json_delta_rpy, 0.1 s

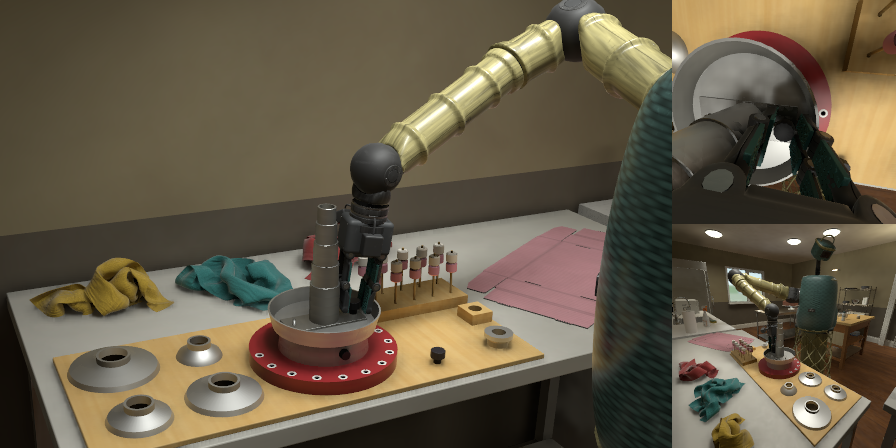R 648 -137 112, 8 10 -99, -66 -74 -13, 28. Base. Camera -53 1019 715, 51 -79 -33, -84 -55 3

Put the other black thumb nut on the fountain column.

{"arm": {"position": {"x": -0.4, "y": -1.2, "z": 7.4}, "rotation": {"roll": 0.1, "pitch": 0.0, "yaw": 1.5}}}
